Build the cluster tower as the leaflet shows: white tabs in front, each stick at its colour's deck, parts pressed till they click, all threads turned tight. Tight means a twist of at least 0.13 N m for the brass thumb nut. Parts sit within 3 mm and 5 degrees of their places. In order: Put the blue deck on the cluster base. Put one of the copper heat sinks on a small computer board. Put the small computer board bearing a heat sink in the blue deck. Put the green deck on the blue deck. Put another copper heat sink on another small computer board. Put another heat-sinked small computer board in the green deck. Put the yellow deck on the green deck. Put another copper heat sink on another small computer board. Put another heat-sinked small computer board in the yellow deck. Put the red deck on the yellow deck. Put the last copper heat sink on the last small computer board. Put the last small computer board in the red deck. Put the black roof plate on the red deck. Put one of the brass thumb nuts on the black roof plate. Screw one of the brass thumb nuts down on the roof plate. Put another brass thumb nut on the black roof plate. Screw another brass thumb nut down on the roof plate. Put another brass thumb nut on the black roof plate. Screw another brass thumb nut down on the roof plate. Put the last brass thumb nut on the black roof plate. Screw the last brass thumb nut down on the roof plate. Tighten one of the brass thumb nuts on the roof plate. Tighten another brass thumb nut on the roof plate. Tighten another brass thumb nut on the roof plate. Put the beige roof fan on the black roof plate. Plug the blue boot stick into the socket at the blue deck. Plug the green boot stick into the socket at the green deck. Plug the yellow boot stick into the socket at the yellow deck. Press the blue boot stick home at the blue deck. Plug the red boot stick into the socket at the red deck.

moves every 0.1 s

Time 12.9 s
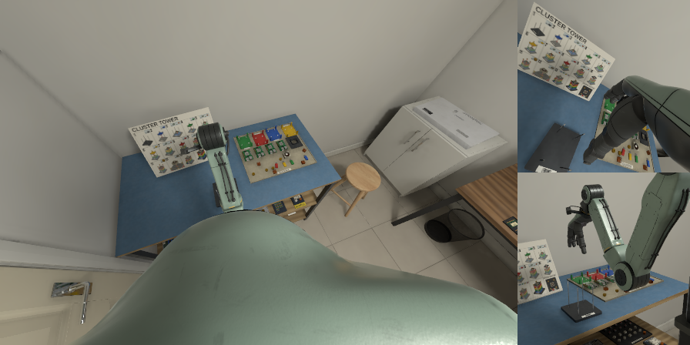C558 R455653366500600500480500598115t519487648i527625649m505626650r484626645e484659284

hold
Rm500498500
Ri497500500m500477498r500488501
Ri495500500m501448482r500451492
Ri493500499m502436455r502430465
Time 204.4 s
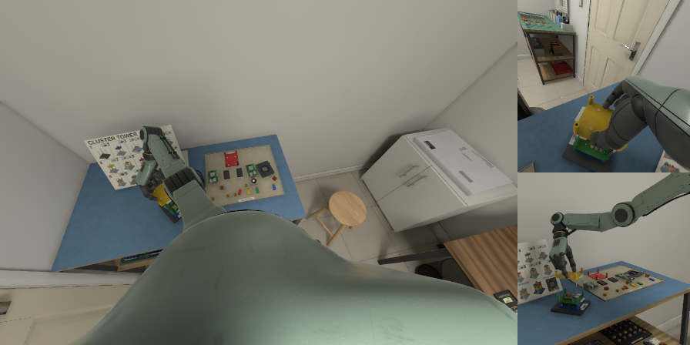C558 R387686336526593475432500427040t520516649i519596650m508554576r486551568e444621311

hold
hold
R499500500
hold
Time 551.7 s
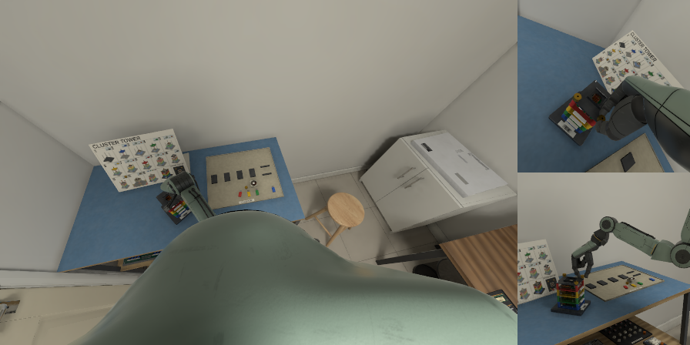C558 R402699336500600500418500558002t519540648i521572650m508552580r487549571e483665262

R500499500501533500500
R500499500501533500500t503514496m500501497r500501498
R500499499500532500500
R500499499500533500500t503514496m500502499r500502499
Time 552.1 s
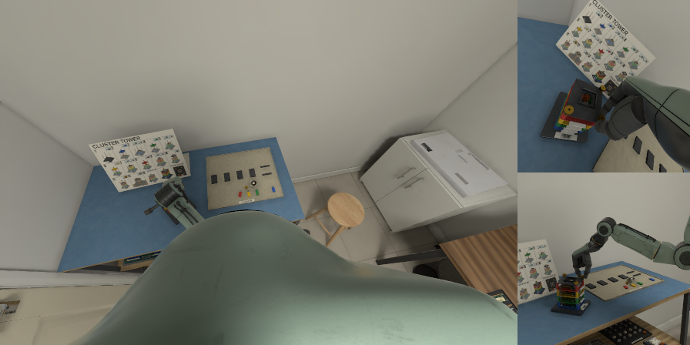C558 R402699336500600499455500589003t519541648i521572650m508553576r487550568e483666258

R499499500501533500500
R499499500501534500500
R499499500500536499500
R499499500500537499500
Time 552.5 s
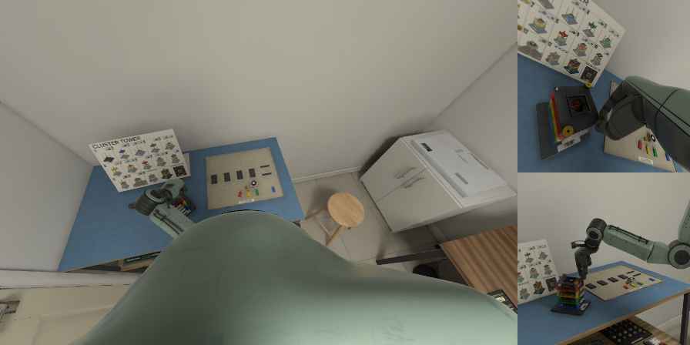C558 R402699336500600500506500600003t520540648i521572650m509554576r487552568e475664260

R499499500500539500500
R499499500500541500500
R499499500500536499500t502510497i502489497
R499499500500507499500t501503499i501496499
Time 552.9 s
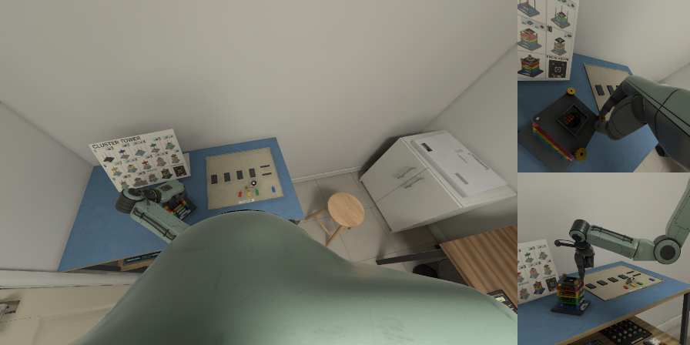C558 R402699336499600500554500584004t520540648i521572650m509554576r487552568e462659265

R499499500500475499500t500499500i500501500
R501499500500461500500
R501499500500460500500t500499500
R500499500500463500500t500499500i500500499
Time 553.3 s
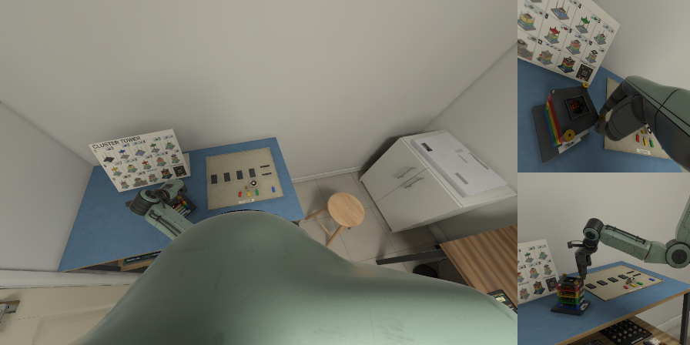C558 R401699336501600500502500600006t520539649i521574651m509554576r487552568e472663261

R500500500501477501500t500497500i500502500
R500500500501492501500t500496500i499504500
Rt500497500m500500501r500499501
Rm500498504r500498506
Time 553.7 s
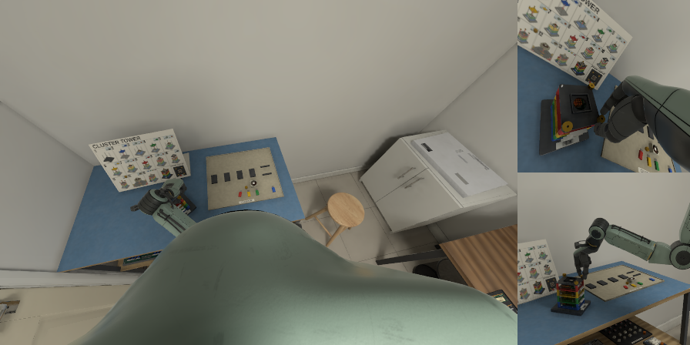C558 R402698336500600501488499599012t520535649i520578650m509554577r487551569e477665259

R500501500500498500500m500499504r500497508
R500501500500487500500m499499508r500498508
R500500500499475500500m499501506r500499505
R501499500500468500500m500500504r500500503
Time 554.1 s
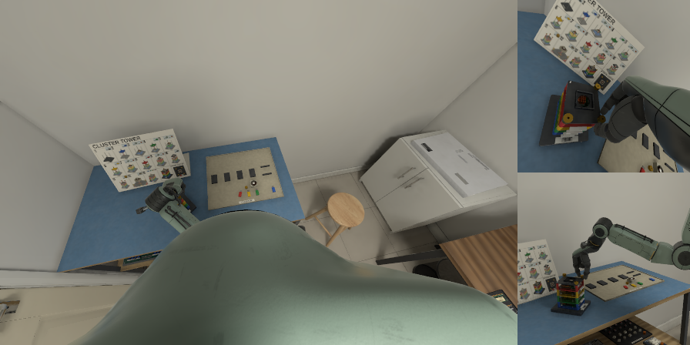C558 R402699336501600500463500593012t520535648i520578650m508553585r487548578e480665258

R501500500500467501500m500500503r500500502
R500500501500468501500m500500503
R500500501500468500500
R500500500500468500500m500500503
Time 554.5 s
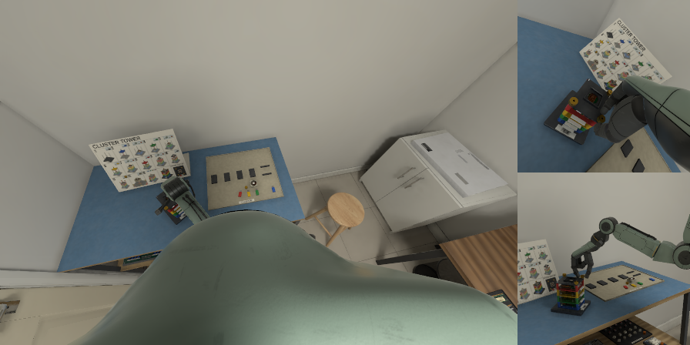C558 R402699336501600501423500564012t520535648i520578650m508553588r487548579e484666259

R500500500499468501500
R501500501499468501500
R501500501500467500500
R500500500500464500500
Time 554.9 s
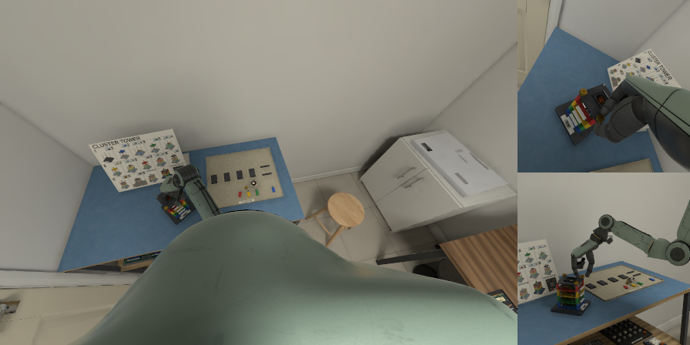C558 R401699336500600501402500518011t520535648i520578650m508552590r487548579e481664266

R499500498499462500500i500499500
R499500500499461499500t500504500i501495500
R500500501499459499500i501494500
R500499501499464500500t500504500i501494500
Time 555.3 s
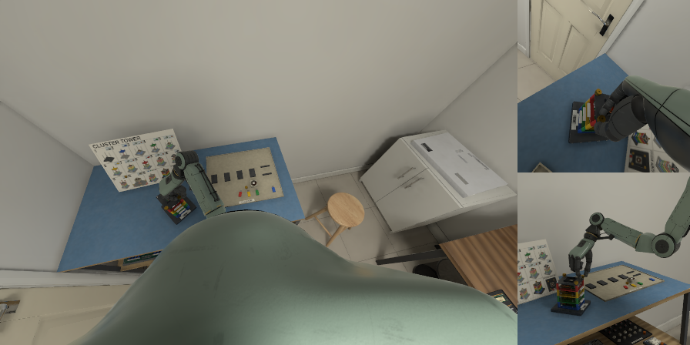C558 R402699336500600501406500466006t520538649i521574650m508552590r487548579e475659280

Rt500504500i501494500
R500500500499505499500t500502500i500497499
R501500499500525499500t500506498i501492497m500500498r500500498
R501500499500538500500t501512496i502487495m500499496r500500496
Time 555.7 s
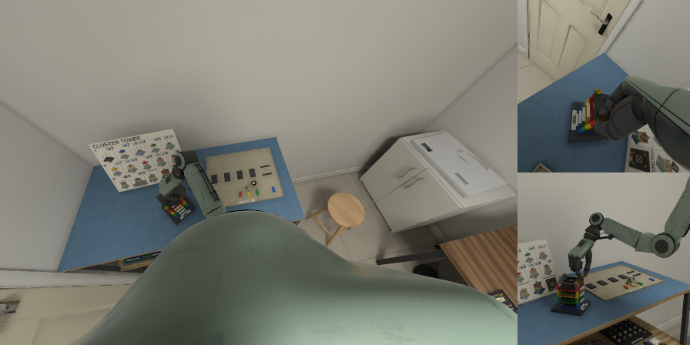C558 R402699336500600500403500475004t519539649i521572650m508552589r487548578e475658280

R501500499500541500500t502513496i502486495
R501500500500539500500t503514496i502486495m500500496r500500496
R500500500501538500500m500500496r500500497
R500499499501536500500m500500496r500500497
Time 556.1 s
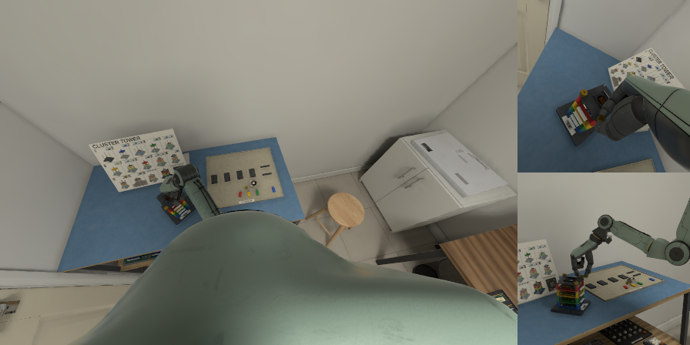C558 R402699336501600499403501526003t519540648i521571650m508552584r487548574e481664267

R501499499501534501500m500500496r500501497
R501500500501533500500
R500499500501533500500t503513496m500500496r500501497
R500499499501532500500
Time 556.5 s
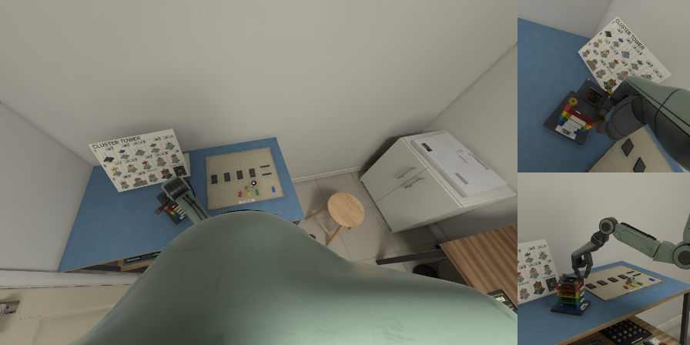C558 R402699336500600500433500574003t519540648i521571650m508552579r487550570e484666259

R500499499501532500500m500501497r500501498
R500499499500533500500
R500499499500533500500m500502498r500502499
R499499499500533499500
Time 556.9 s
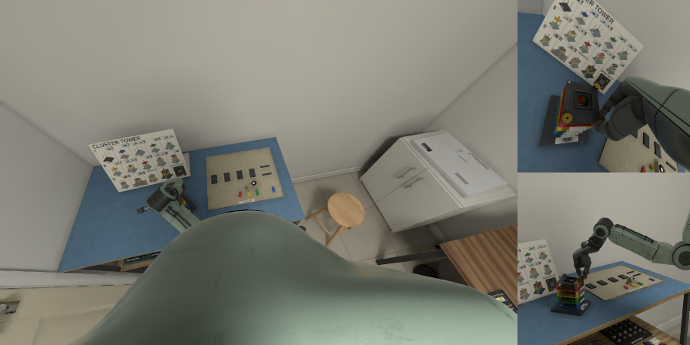C558 R402699336499600500469500595003t519540648i521571650m508554576r487551568e481665258

R499499500500535499500
R499499500501537499500
R499499499501538499500
R499499500500540500500
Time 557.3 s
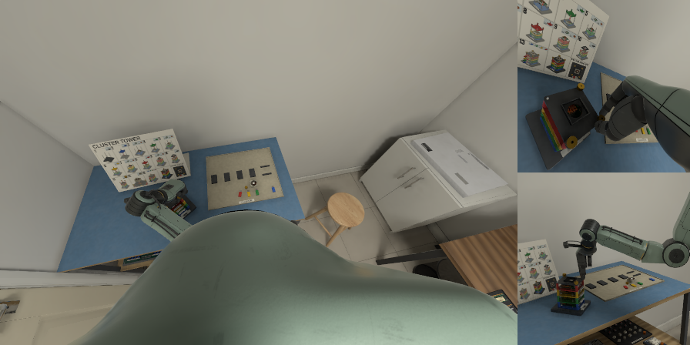C558 R402699336499600500531500595004t519540648i521571650m508554576r487552568e470663261

R499499500500541500500t502511497i502487496
R499499500500517499500t501505499i501494499
R499499500500482499500t501500500i500501500
R500499500500463499500t500499500
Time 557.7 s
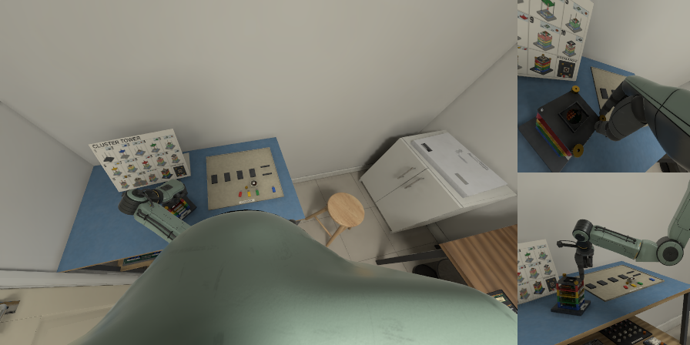C558 R402699336500600500535500594005t520539648i521573650m508554576r487552568e466661264

R501499499500460500500
R501500500500461500500t500499500i500500499
R500500500500463501500t500498500i500501500
R499500500500466501500t500497500i500502500
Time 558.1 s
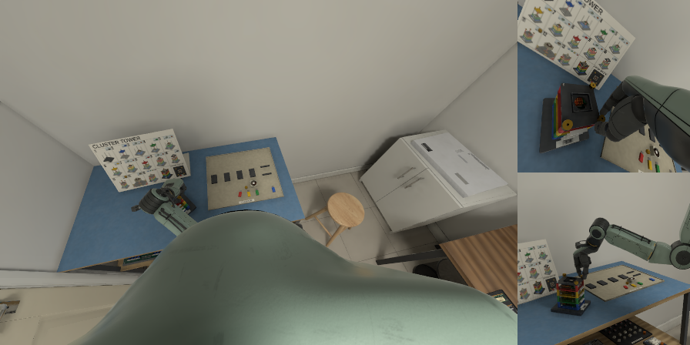C558 R402699336501600500478501598008t519538648i521575650m508554576r487552568e478665259

R500500500501467501500
R501500500500467501500t500499500i499502500m500500502r500499502
R501500500500468501500t500499500m500499506r500498506
R500500501500469501500m500498509r500499506
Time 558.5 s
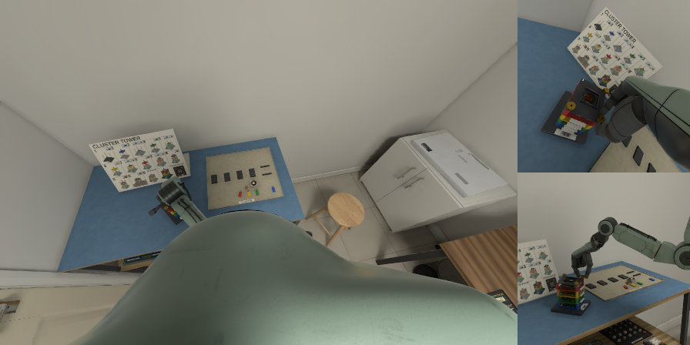C558 R401699336500600500434500575010t519536648i521577650m508553580r487550572e483666258

R500500501500469500500m500499505r500499507
R500500500500468500500m500498505r500499506
R500500500499468500500m500499504r500498505
R501500501499468500500
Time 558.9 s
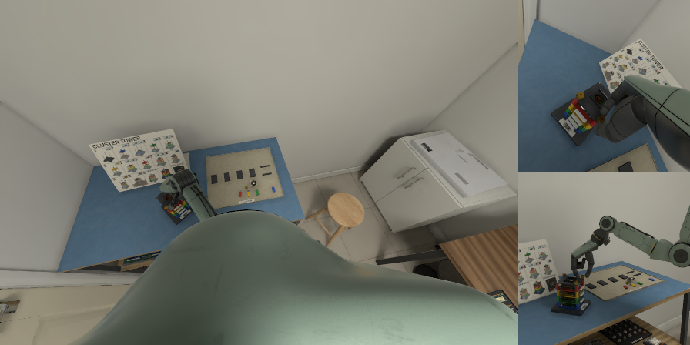C558 R402699336500600501407500536010t519535648i521577650m508551586r487548579e483665263

R501500501499466500500i500501500m500500503
R500501499499463500500i500501500m499501502
R499500500500461500500t500502500i500497500m499501502
R499500500499459499500t500504500i500495500
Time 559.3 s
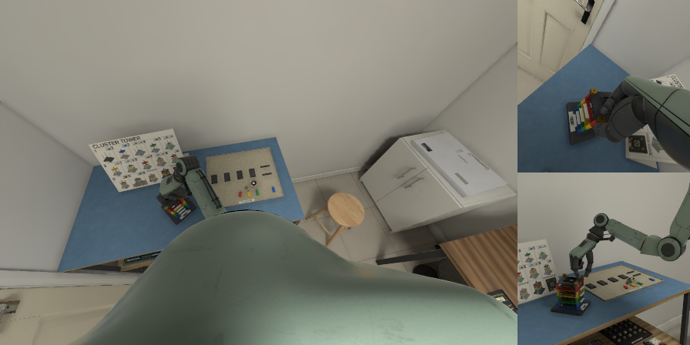C558 R402699336500600501402500479009t519536648i521576650m508552589r487548580e478661275

R500500501499460499500i500494500
R501499501499476500500t500503500i501494500
R501500500499496500500t500498500i501494500
R501500499500517499500t500503499i501495498
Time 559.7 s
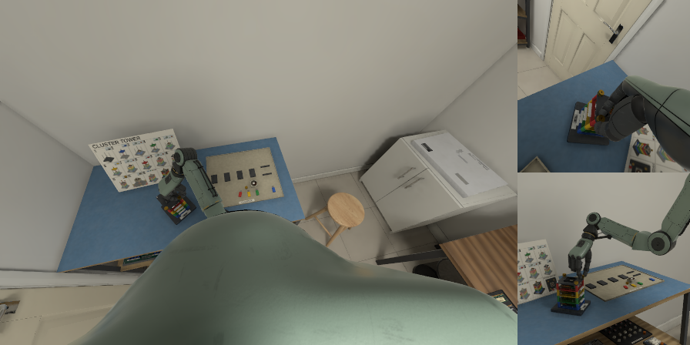C558 R402699336500600500410500457006t519537648i521572651m508552589r487548580e473657283

R501500499500534499500t501509498i502491497m500500497r500501497
R501500500500541500500t501514496i502486494m501500496r500500496
R501500500500540500500i502486495
R501500500500539500500t503512497i502485495m500500496r500500497
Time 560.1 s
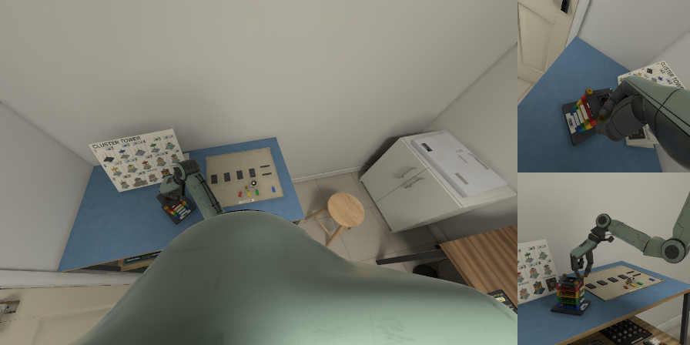C558 R401699336501600499401501513003t517540648i522571650m508552586r487548576e479663271

R500499500501537500500t504512497i502486496m500500496r500500497
R501499500501535500500m500500496r500500497
R501500500501533501500m500500496r500501497
R501500500501533500500t504512497m500500496r500501497
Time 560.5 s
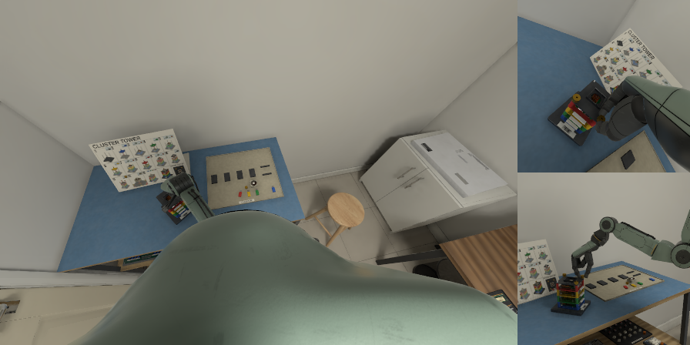C558 R402699336500600499420500561003t518540648i522571650m508553580r487549572e483665261

R500500499501533500500
R500500499501532500500m500501497r500501497
R500500500501532500500
R500500500500533500500
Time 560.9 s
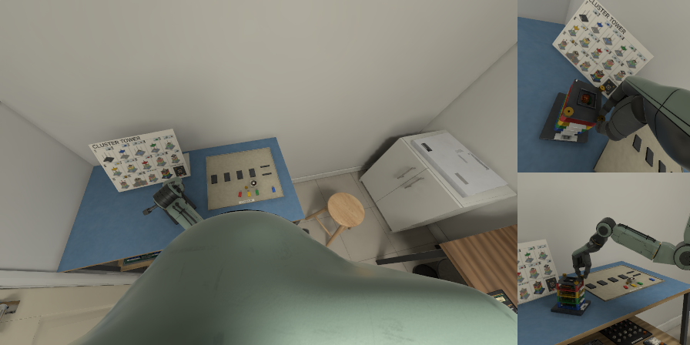C558 R401699336499600500458500591003t518540648i522571650m508554577r487550569e482666258

R500500499500534499500t504512496i502486495m500501499r499502499
R500500499500535499500
R500500499500536499500
R500499499500537499500
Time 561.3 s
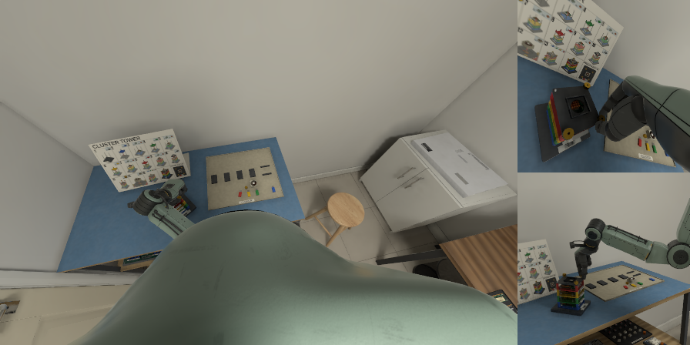C558 R402699336500600500510500599004t519540648i521571650m508554576r486552568e475664260

R500499499500540499500
R499500500500542499500
R499499499500529499500t502507498i501492497
R499499499500496499500t500501500i500499500
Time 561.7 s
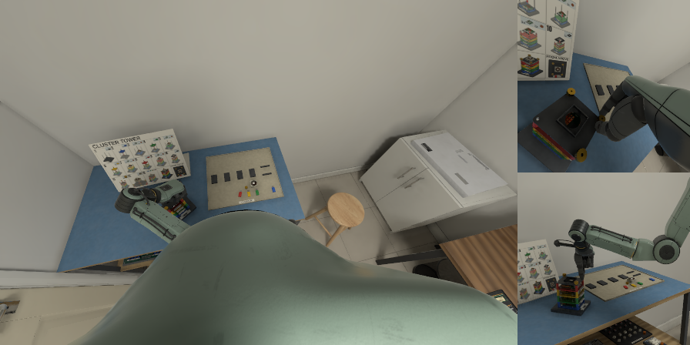C558 R402699336500600500552500585004t518540648i521572650m508554576r486552568e462659265

R500499499500469500500t500499500i500501500
R501499499500460500500
R501500500501461500500t500499500
R500500500501462501500t500499500i500500499
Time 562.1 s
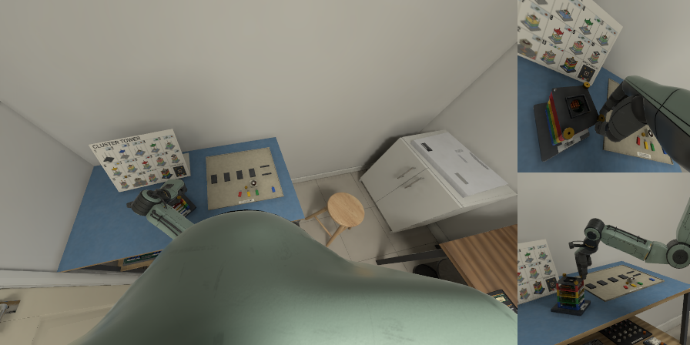C558 R401699336501600500498500600007t519539648i521574651m508554576r486552568e473664260

R499500500500464501500t500496500i500502500
R499499500500466501500i500503500
R500499500501467501500t501498500
R501500500501468501500t501501500i500502499m500500502r500499502
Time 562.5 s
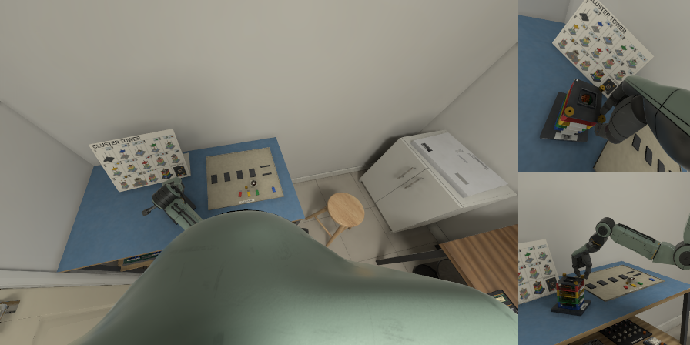C558 R401699336501600500448500585011t519535648i521577650m508554576r486552568e482666258

R501500501500469501500t500500501i499501500m500498505r500498505
R500500501499469500500m500496506r501497508
R500500501500468500500t500499500m500500506r501498508
R500500501500468501500m500501505r500499506
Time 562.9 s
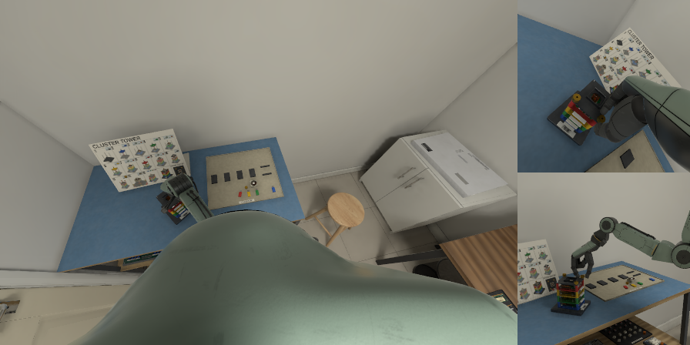C558 R402699336501600501417500556011t519535649i520578650m508551582r487549576e483665261

R500500500499468501500m500500504
R500500500499467500500m500499504
R500500500499464500500m499500503r500500501
R498500497499462500500i500498500m499501503
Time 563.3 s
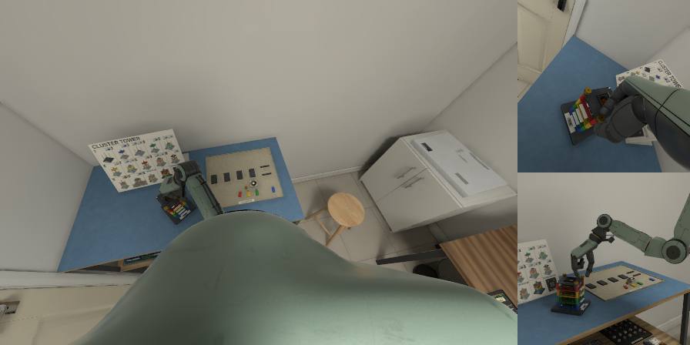C558 R401699336500600500400500501011t519535648i520577650m508552588r486549579e480663270

R499500499500460499500t501504501i501494500
R500500500500458499500i501494500
R501500501499468500500t500504500i501494500
Rt500501500i501494500
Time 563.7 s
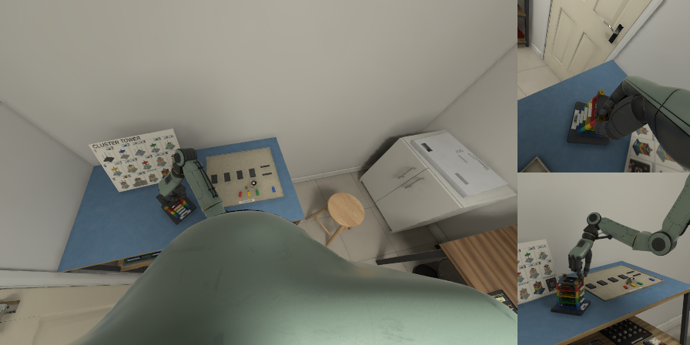C558 R402699336499600501412499452005t520538649i521572651m508553589r486549579e473657283

R500500500499499499500t500505498i501494498
Rt500510497i501489496m500500496r500500497
Rt501515495i502485494
Rm501500496r500500496
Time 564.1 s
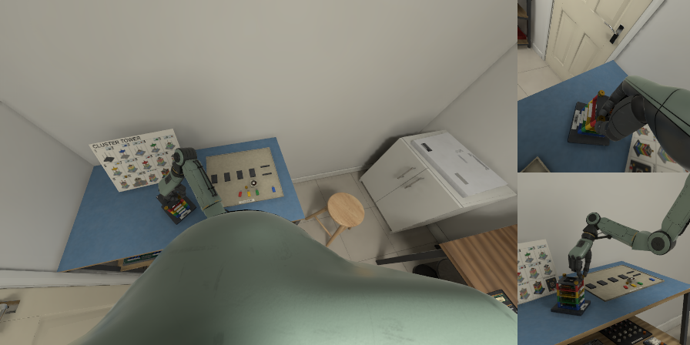C558 R401699336500600500412500453003t519539648i521570650m508553586r486549577e472656284

Rt502514496m501500496r500500497
Rm500500496r500500497
R501500500500503500500m500500496r500501497
R501500500500518500500
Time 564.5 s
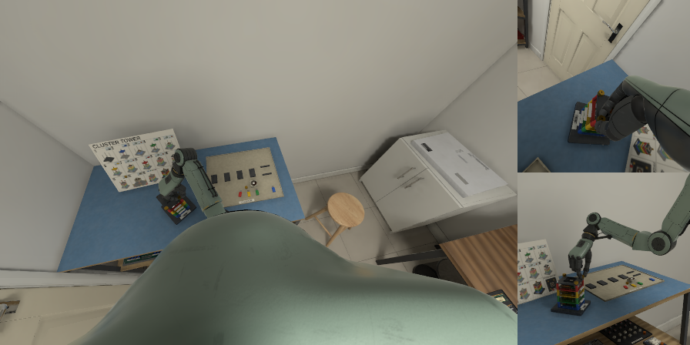C558 R402699336500600500409500458003t519540648i521571650m508553581r486549573e473657284

R501500500500534500500m500500496r500501497
R501500500501540500500
R501500500501540500500m500500497r500501497
R501500500501538500500m500501497r500501497
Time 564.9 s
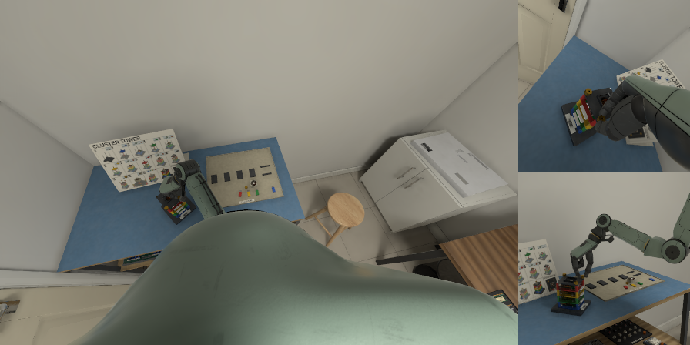C558 R402699336500600500401500515003t518540648i521571650m508553577r486550569e480663271

R501500500501536500500
R501500500501534500500
R501499500500533500500
R500499500500533500500
